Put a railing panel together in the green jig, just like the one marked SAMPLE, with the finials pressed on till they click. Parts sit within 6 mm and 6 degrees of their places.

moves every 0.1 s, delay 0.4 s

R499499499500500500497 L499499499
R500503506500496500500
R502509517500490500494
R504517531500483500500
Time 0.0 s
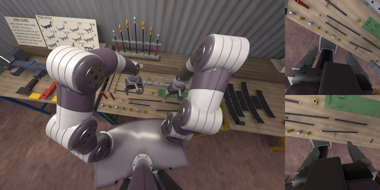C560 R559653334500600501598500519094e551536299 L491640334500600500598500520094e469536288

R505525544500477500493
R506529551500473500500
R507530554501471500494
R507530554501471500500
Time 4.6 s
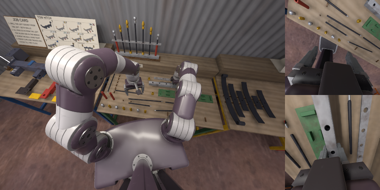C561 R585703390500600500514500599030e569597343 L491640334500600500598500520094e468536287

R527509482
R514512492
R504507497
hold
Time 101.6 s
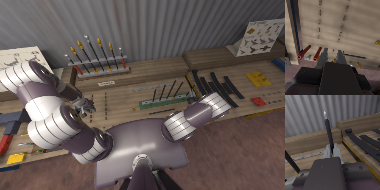C560 R616685369496499600600499504023e600621300 L407675313500600499598500520033e421552294

hold
hold
R499499499
hold
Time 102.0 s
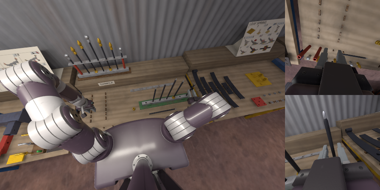C560 R616685369496499600600499504032e600621300 L407675313500600499598500520033e421552294

hold
hold
R499497485
R499495471
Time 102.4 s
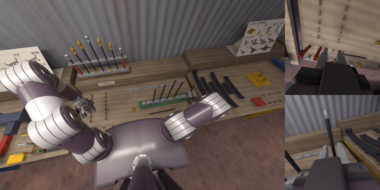C560 R616685369496499600600499504032e600621300 L407675313500600499598500520033e421552294

R497487464
R493477464
R488462469
R484454475
R484457482
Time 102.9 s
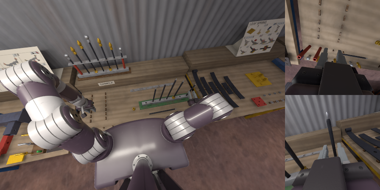C560 R616685364496500600600499504032e601619296 L407675313500600499598500520033e421552294

R488468487
R494482493
hold
hold
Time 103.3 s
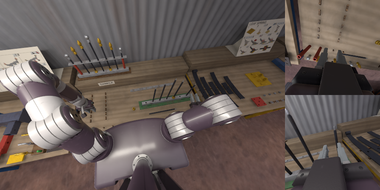C560 R612671350497500600600499503032e602604288 L407675313500600499598500520033e421552294

hold
hold
B497495500
B492487500
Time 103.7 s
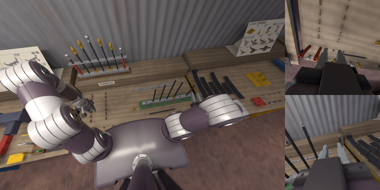C560 R609663346496500600600499504032e601595285 L407675313500600499598500520033e422552294

B486477501
B480468501
B475460501
B471453501
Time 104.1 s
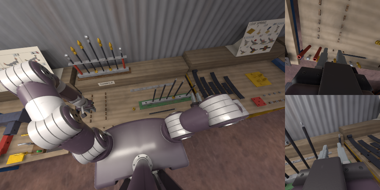C560 R609662346496500600600499504032e601596285 L408675313500600499598500520033e422552294

B468447502
B466444502
B465442502
R500499499 B465441502
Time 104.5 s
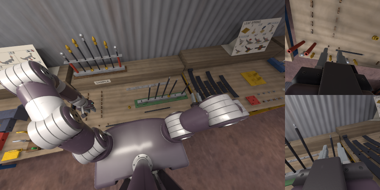C560 R609662346496500600600499504032e601596284 L408675313500600499598500520033e422552294

B466443502
B467446501
B470451501
B473456501
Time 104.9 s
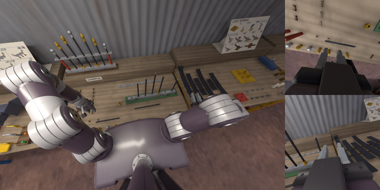C560 R609663346496500600600499504032e601596285 L407675313500600499598500520033e422552294

B477463501
B483472501
B489482501
B495492501
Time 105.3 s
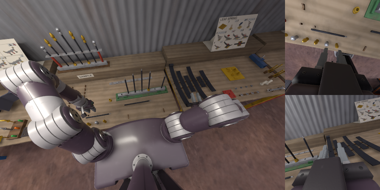C560 R608663347496499600600499504032e600596285 L407675313500600499598500520033e421552295

hold
hold
hold
hold
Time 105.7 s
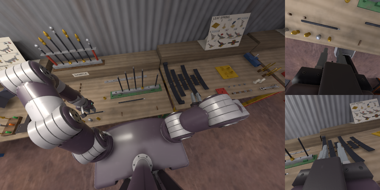C560 R608663347496499600600499504032e599595286 L406675313500600500598501520033e419553295

hold
hold
hold
L485504500503494502500
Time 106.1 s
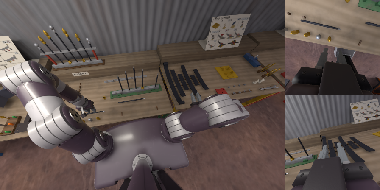C560 R609662346496500600600499504032e601596285 L408675313500600499598500521033e422552294

L470507500507487505503
L453511499511480508500
L440514499514476511500
L436515499514477512500
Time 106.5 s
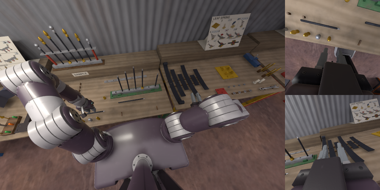C560 R609663346496500600600499504032e600596285 L407675313500600499598500520033e421552294

L437514498514479512504
L435513497514479513500
L432513496514479514500
L445510496512484512500
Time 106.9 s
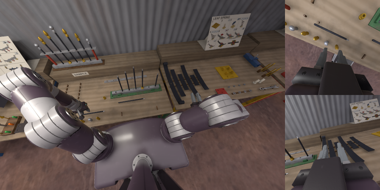C560 R609662346496499600600499504032e600596285 L390680314488599512589505545036e413557291

L466506497508490508500
L479503498504494506500
L482502498503495505503
L483503498504495505500
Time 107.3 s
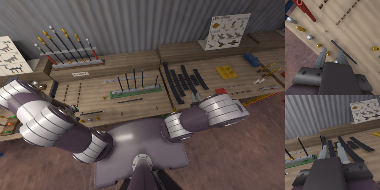C560 R609662346496500600600499504032e601596285 L363686313466591524570508571040e401568287

L482503499504495505500
L483503499504496504500
L480503499504495504500
L465506498508492507500
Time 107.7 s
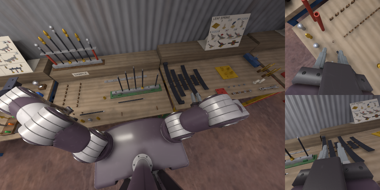C560 R609662346496500600600499504032e601596285 L351688313455586526561507579043e397574286

L449510498511489511500
L451510497511489511500
L464506498508492509500
L481502498505496505500
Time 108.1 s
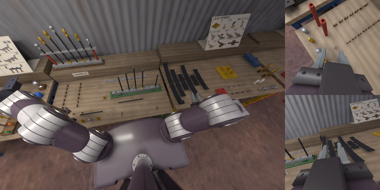C560 R609662346496500600600499504032e601596285 L343690312448581528555506583043e394578285

hold
hold
hold
L500500500
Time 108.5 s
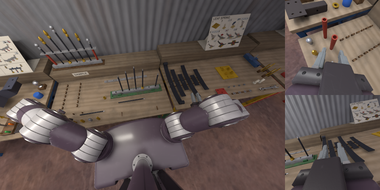C560 R609662346496500600600499504032e601596285 L325694312434569530542500591043e389591283

hold
hold
hold
hold
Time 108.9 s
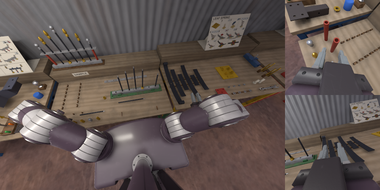C560 R609662346496500600600499504032e601596285 L323694312433567531541499591043e388592282

L500499500
hold
L500499501
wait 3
L494507504
L488515510
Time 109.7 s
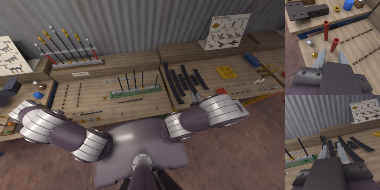C560 R609662346496500600600499504032e601596285 L323694312433567531541499591043e388592282

L482521512
L479522512
L483517508
L489511505
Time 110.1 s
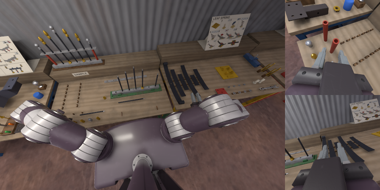C560 R609662346496499600600499504032e601596285 L321696313433567531541499591043e387594283

L495504501
L499501500
hold
L500499500500500501460
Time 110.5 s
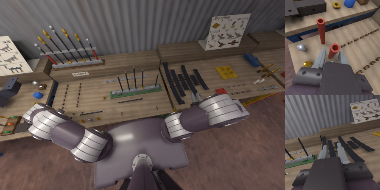C560 R609662346496500600600499504032e601596285 L314705318433567531541499591043e386606285

L500499499500500501460
L500499499500500500472
hold
hold
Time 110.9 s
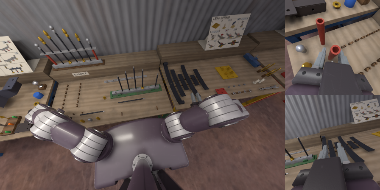C560 R609662346496500600600499504032e601596285 L313706318433567531541499591042e385608285

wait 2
L500494500
L500489500
L500485500
L501484499
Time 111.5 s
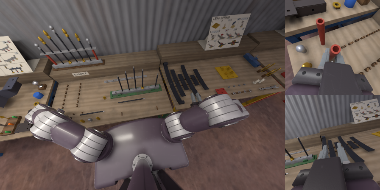C560 R609662346496500600600499504032e601596285 L313706318433567531541499591023e385608285

L500478499
L501472499
L509463500
L518455500
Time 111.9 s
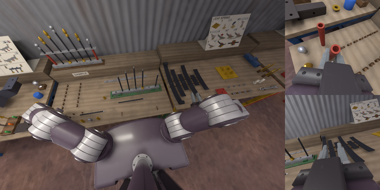C560 R609662346496500600600499504032e601596285 L313702318433567531541500591023e386605285

L527449500500501500500
L534449501500502499500
L538448501500503499500
L539449501500503500500
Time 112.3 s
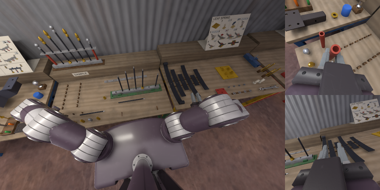C560 R609662346496500600600499504032e601596285 L316689318432567531541499591023e387594284

L539449501500503500500
L540450501500503499500
L543452504499505499500
L546455506499506499500
